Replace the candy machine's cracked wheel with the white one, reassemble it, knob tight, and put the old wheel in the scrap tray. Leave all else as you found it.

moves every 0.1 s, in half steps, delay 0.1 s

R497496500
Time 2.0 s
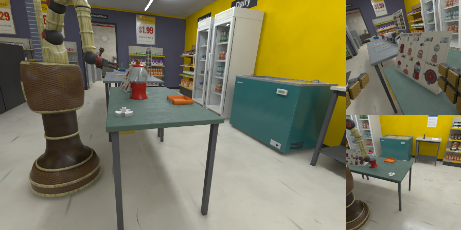C517 R374507609506517598598519491132e349394552

B502505500
B508516500
B515530500
B520540500
B522543500
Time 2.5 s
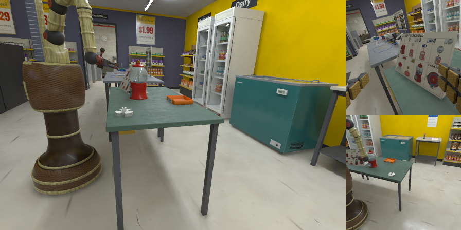C517 R372507618506517598598519491132e348394560

B520539500
B514529500
B507515500
hold
R499498492
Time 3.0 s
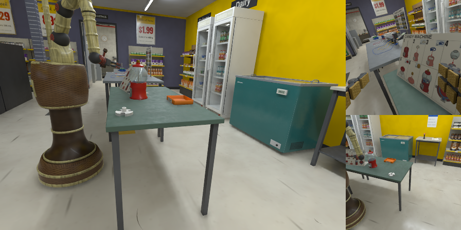C517 R369507636506517598598519490132e345394578

hold
hold
hold
hold
hold
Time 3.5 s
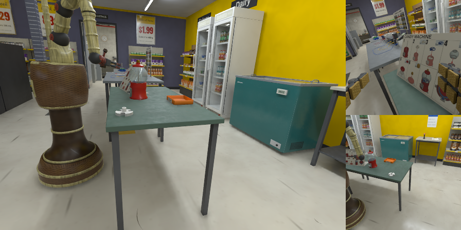C517 R370507635506517598598519491132e345394579

hold
hold
R504494498496504499460
R512488495490510499460
R521482492483516501460
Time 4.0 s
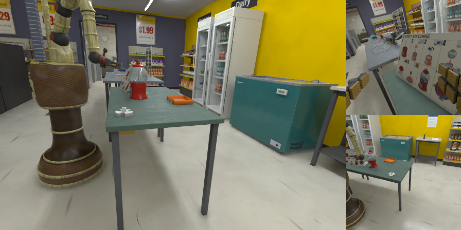C517 R371507635508519598597519488132e345394579

R529480488477522501500
R535478488475524502460
R536476486473524503460
R536476486473524503460
R536476486473524506460
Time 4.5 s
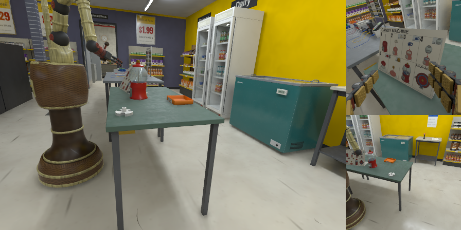C517 R380502631527540588592516464097e332378587

R534476485475524507460
R536474484475522507462
R536474484474522509500
R537474485474524512500
R536474486475524513500
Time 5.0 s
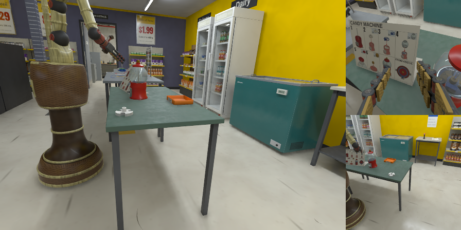C517 R391496627541561568580511441052e316365601

R536474484475522513500
R536472484477522514500
R537474485478522516500
R537474485478522516500
R537472485478524518500
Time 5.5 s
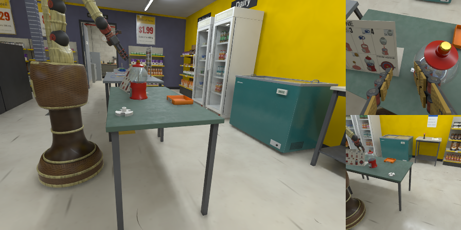C517 R402490623542580543564507424046e306357611

R536472486480524520500
R537472488483522520500
R539472486484522521500
R537472485483522522500
R536474486485522524500
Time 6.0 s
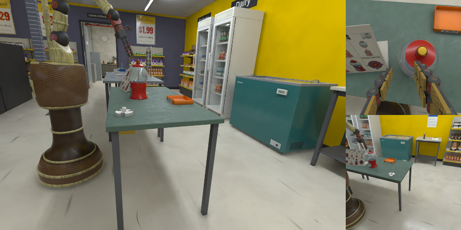C517 R413483619532593520545504411046e308355615

R534474485486522525500
R536474484488522526500
R534476485489522528500
R530480487490520526500
R525488490492518525500
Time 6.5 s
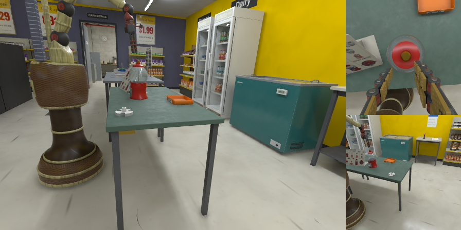C517 R424477614510599503526501403046e321360617

R517506493495512517500
R508522497499506507500
R500518497
hold
hold
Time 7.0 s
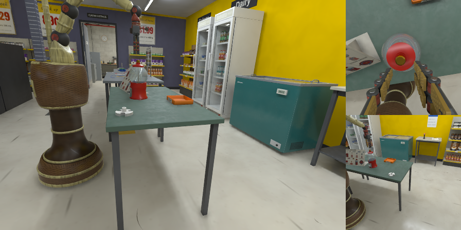C517 R428479613500600500518500402046e333365617

hold
hold
hold
R496494502
hold
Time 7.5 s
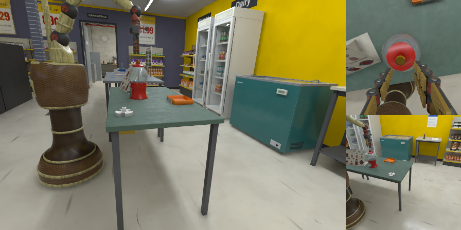C517 R428479613500600500518500402046e333365617

hold
hold
hold
R503520505
R509544511
R511558512
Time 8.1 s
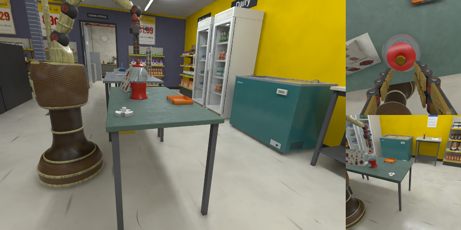C517 R428481613500600500518500402046e333366617

R506552508
R499540504
R496524502
hold
R497498500
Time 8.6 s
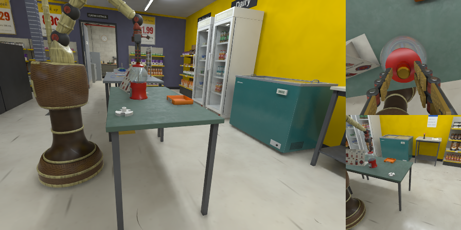C517 R430494615500600500518500402046e340370618

hold
R497498500500500500469
hold
hold
hold
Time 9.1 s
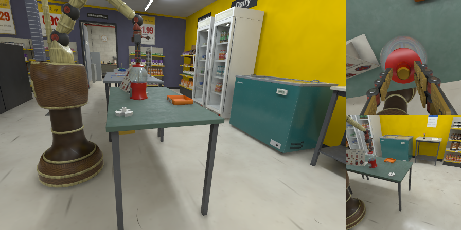C517 R430494615500600500518500402045e340371618

hold
hold
hold
hold
hold
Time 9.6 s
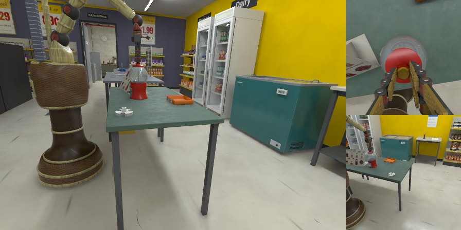C517 R430494615500600500518500402026e340371618

hold
hold
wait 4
R496494499
hold
hold
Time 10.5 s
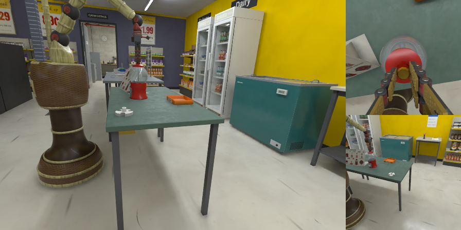C517 R430494615500600500518500402026e340371618

R496494499498454499500
R497494500498408499500
R497494500498390499500
R497494500498390499500
R497494500498390499500
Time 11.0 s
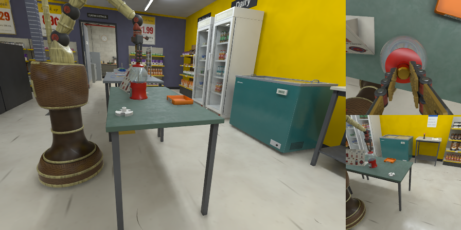C517 R430494615500600500567500425026e340371618

R496494502500390497500
R496494502501390498500
R496494502501390498500
R494494500501390498500
R494494500501390498500
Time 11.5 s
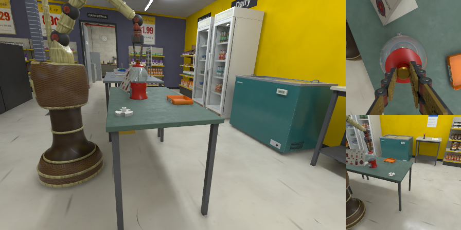C517 R430494615500600500598500520026e340371618

R494494500501390498500
R494494500501390498500
R494494500501390498500
R494494500500390500500
R494494500500390500500
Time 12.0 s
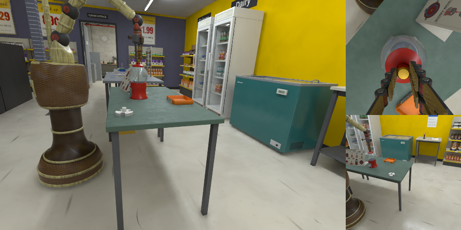C517 R430494615500600500531500595026e340371618

R494494500500390500500
R494494500500390500500
R494494500500390500500
R493494499500390500500
R493494499500390500500
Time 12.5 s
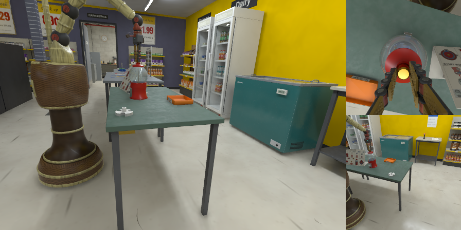C517 R430494615500600500433500575026e340371618

R493494499500390500500
R493494499500390500500
R493494499500390500500
R493494499498390499500
R494494498500390497500
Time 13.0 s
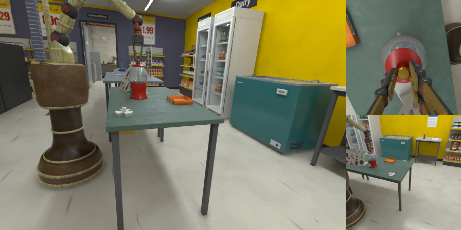C517 R430494615500600500402500480026e340371618

R496494499501390498500
R496494499500390500500
R496494499500398500513
R496494499500436500500
hold
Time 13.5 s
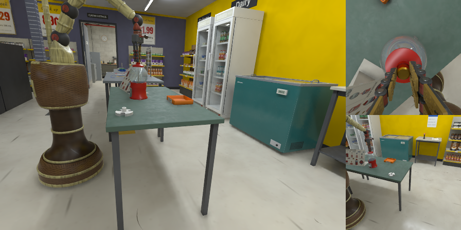C517 R430494615500600500466500406026e340371618

hold
hold
R497498500500500500500
hold
hold
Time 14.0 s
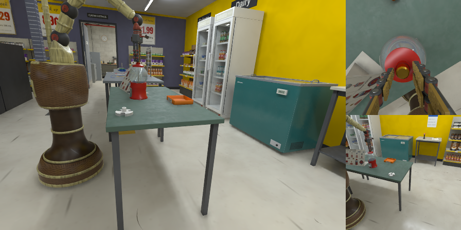C517 R430494615500600500476500403039e340371618

hold
R497496500500546500500
R497496500500594500500
R497496500500610500500
R496496502500610500500
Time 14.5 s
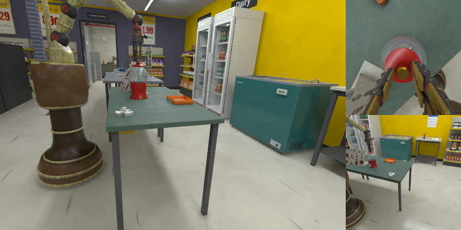C517 R430494615500600500444500417039e340371618

R496496502500610500500
R497496500500610500500
R497496500500610500500
R497498500499610502500
R497496500499610502500
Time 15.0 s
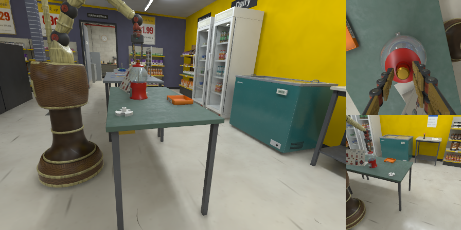C517 R430494615500600500401500517039e339371618

R497496500500610500500
R497496500500610500500
R496496502500610500500
R497496500500608500500
R497496500500608500500
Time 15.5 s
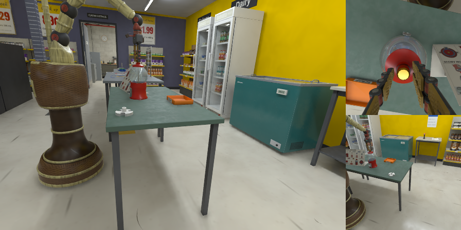C517 R430494615500600500456500590039e339371618

R497496500500610500500
R496496502500610500500
R496496502500610500500
R497496500500610500500
R497496500500610500500
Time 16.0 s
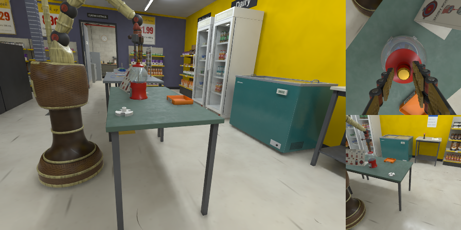C517 R430494615500600500555500583039e339371618

R497496500500610500500
R497496500500610500500
R496496502501610498500
R496496502501610498500
R496496499500610500500
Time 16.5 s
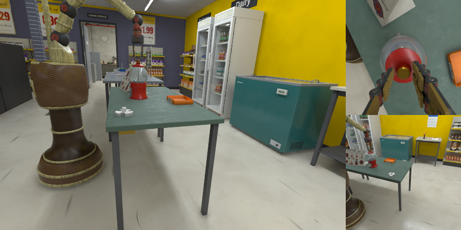C517 R430494615500600500600500494039e339371618

R496496499500610500500
R497498500500610500500
R497498500500610500500
R497496500500602500500
R497496500500562500500
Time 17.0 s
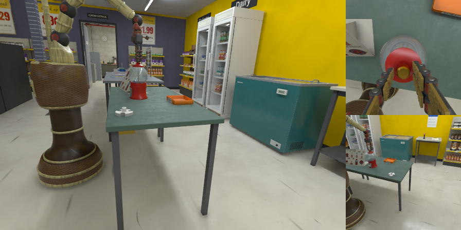C517 R430494615500600500544500410039e339372618

R496496502500522500500
hold
R499496502500500500476
hold
R497496500
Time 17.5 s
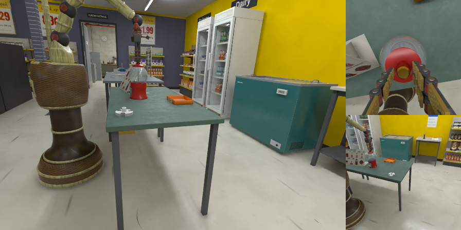C517 R430494615500600500517500401039e339372618

hold
hold
hold
hold
hold
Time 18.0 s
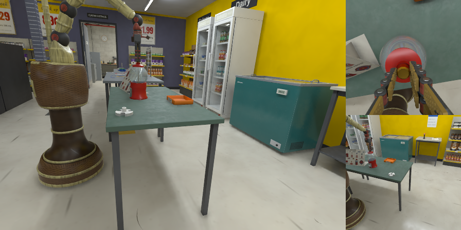C517 R430494615500600500517500402027e339372618

hold
hold
hold
hold
R497496500500452500500
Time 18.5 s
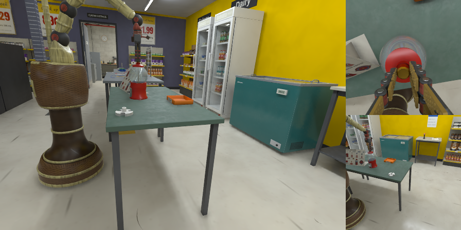C517 R430494615500600500517500401026e339372618

R497496500500406500500
R497496500501392498500
R497496500501390498500
R496496502500390500500
R496496502500390500500
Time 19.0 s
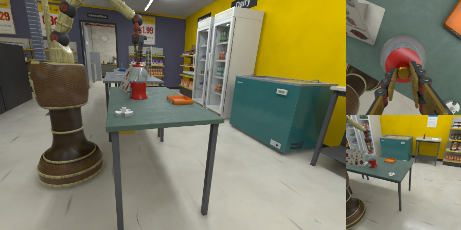C517 R430494615500600500587500450026e339372618

R496496502501390498500
R496496502501390498500
R496496502500390500500
R494496500500390500500
R493496502500390500500
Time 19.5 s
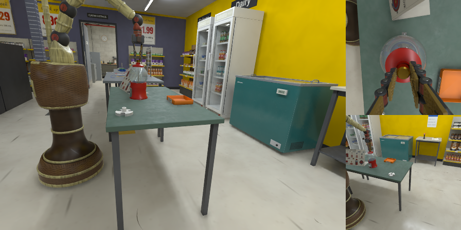C517 R430494615500600500587500550026e339372618

R493496502500390500500
R493496502500390500500
R493496502500390500500
R492496501500390500500
R493496499500390500500
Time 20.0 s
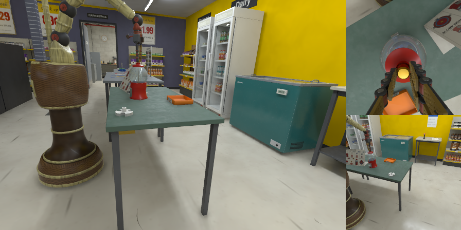C517 R430494615501600500501500600026e339372618

R493496499500390500500
R493496499500390500500
R493496499500390500500
R493496499499390502500
R493496499498390499500
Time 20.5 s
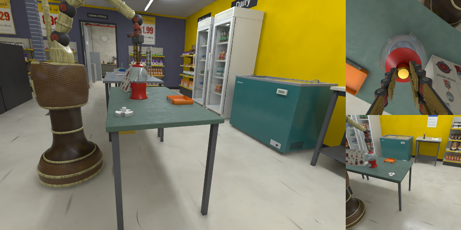C517 R430494615500600501414500551026e339372618

R494496498498390499500
R494496498498390499500
R494496498498390499500
R494496498498390499500
R496496499500388497500
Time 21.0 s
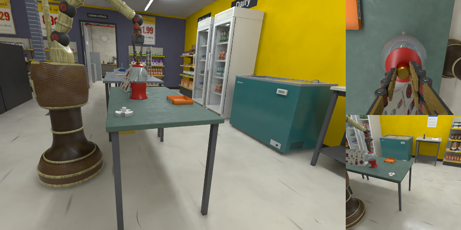C517 R430493615500600500413500451026e339372618

R496496499500388497500
R496496499501398498513
R496496499500438500500
R496496499500478500500
Re511492499
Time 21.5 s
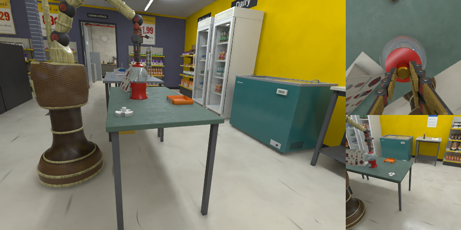C517 R430493615500600500476500403026e339372618

Re511492499
hold
R499496502
Re511492502
Re510492501
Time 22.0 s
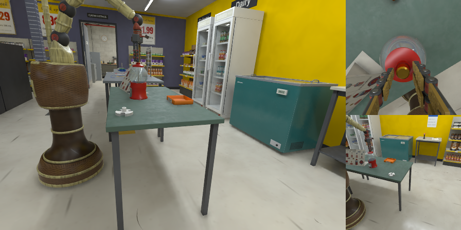C517 R430493615500600500476500403039e339372618

Re510492501
Re510492501
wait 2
R497496500500546500500
R497496500500592500500
R497496500500608500500
R497496500500610500500
R497496500500612500500
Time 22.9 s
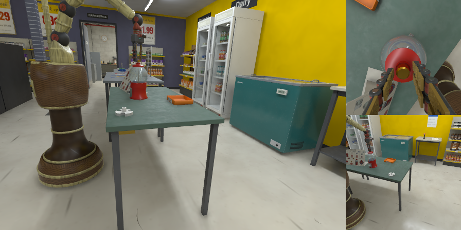C517 R430493615500600500429500430039e339372618

R497498500500610500500
R497498500500610500500
R494496500499610502500
R494496500499610502500
R497496500500610500500
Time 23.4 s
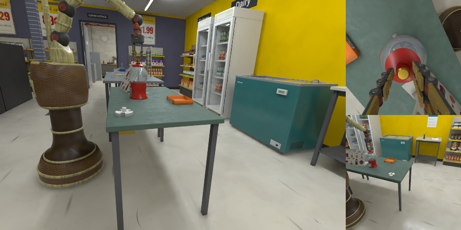C517 R430493615500600500404500527039e339372618

R499496502500610500500
R497496500500610500500
R497496500500610500500
R497496500500610500500
R497496500500610500500
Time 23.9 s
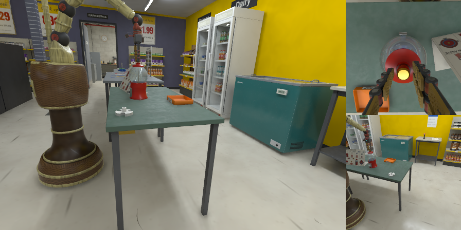C517 R430493615500600500475500597039e338372618

R496496502500610500500
R496494502500610500500
R497494500500608500500
R497496500500608500500
R497498500500610500500
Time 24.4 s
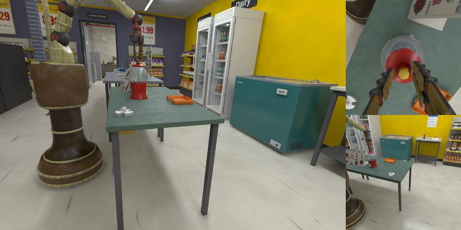C517 R430493615500600500571500570039e338373618

R497496500500610500500
R497496500500610500500
R497496500501610498500
R496496502501610498500
R496496502500610500500
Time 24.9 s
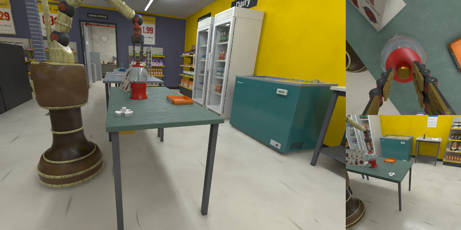C517 R430493615500600500596500473039e338373618

R497498500500610500500
R497498500500610500500
R497496500500602500500
R497496500500564500500
R497496500500522500500
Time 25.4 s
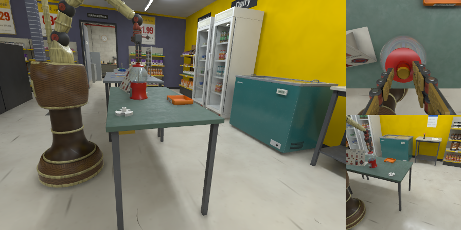C517 R430493615500600500527500404039e338373618

hold
R497496500500500500476
hold
hold
hold
hold
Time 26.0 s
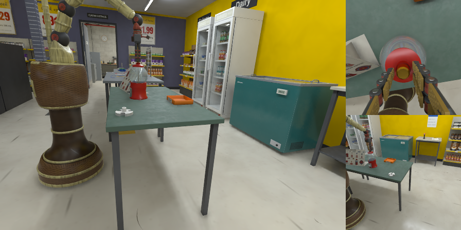C517 R430493615500600500517500401037e338373618

hold
hold
hold
hold
hold
